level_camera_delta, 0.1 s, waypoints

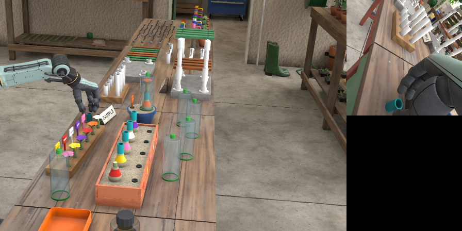R -322 768 1933, 21 98 -5, 48 -6 88, 30, tips 19 31 149, 30 80 150, 8 81 149, -13 48 79. Base. Camera 817, 2 37 93, 100 -5 0

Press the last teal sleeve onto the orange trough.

R500510499500500500500t500500500i501500501m500500500r500500500 B500500500
